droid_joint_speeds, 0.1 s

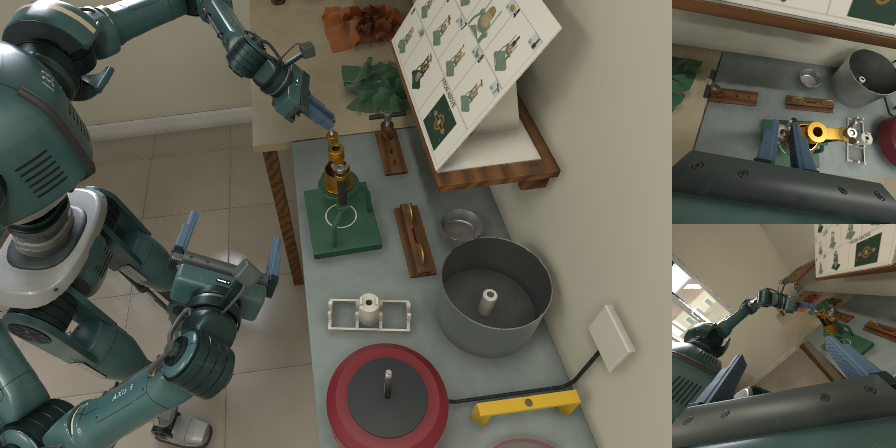R joints 40 37 -13 96 -58 85 -28, 454 -146 404, -8 98 -16, 91 0 -43, 110. L joints 79 60 -82 119 46 -74 -111, 529 255 274, 66 6 -75, 9 -100 0, 16. Torso joints 480. Base. Camera 676 -550 965, -11 61 -79, 99 11 -6

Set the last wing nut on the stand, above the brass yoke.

[0.00, 0.00, 0.00, 0.01, 0.00, 0.00, 0.00, 0.00, -0.02, -0.01, -0.01, -0.05, -0.01, 0.04, -0.02, 1.00, 0.000, 0.000, 0.000, 0.00]
